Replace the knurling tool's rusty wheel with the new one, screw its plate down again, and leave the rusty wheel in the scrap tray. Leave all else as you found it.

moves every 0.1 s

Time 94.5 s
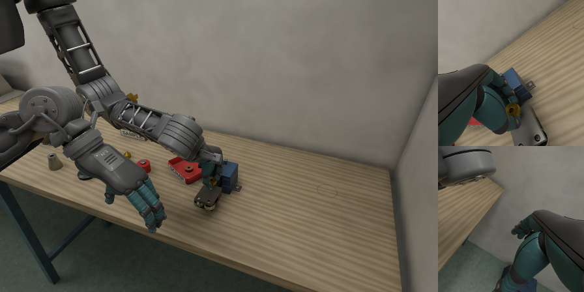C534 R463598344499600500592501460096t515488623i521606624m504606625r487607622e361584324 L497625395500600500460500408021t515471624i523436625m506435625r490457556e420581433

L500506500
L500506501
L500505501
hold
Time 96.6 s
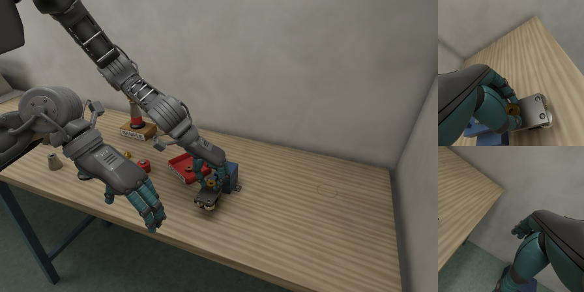C534 R463598344499600500592501460096t515488623i521606624m504606625r487607622e361584324 L497628395500600501404499527019t515470624i524438625m505435625r490457556e423575477

L500499502499556500500
L501500502499550500500t499491498i500502500
L501500501499546500500
L502499501499543500500
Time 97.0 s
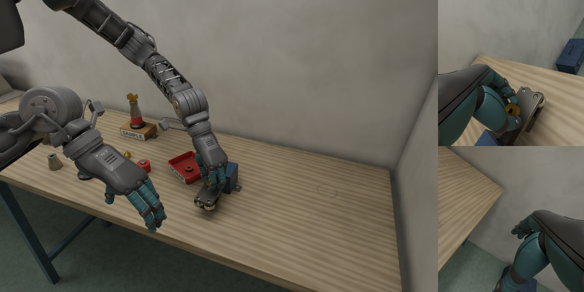C534 R463598345500600500592501460096t515488623i521606624m504606625r487607622e361584324 L497628395500600501447500585020t515471624i524438625m505435626r490457556e437560490

L502500502500541501500t499492498i499501500m501505498
L503500501500541501500t499493498m501504498
L503500501500544500500t498495499i499500500m501503499r500500501
L503500501500547500500t498496499r500501502
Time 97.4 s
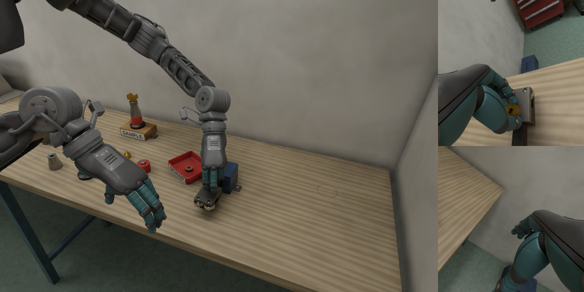C534 R463598344499600500592501460096t515488623i521606624m504606625r487607622e361584324 L497628396500600500503500600021t516471624i524437625m506434625r490457556e446554486

L503500500500552500500t498495499m500504499
L503500500500557500500i500502499m500505498
L503500499500562500500t497494498
L501500500501564500500i500504499
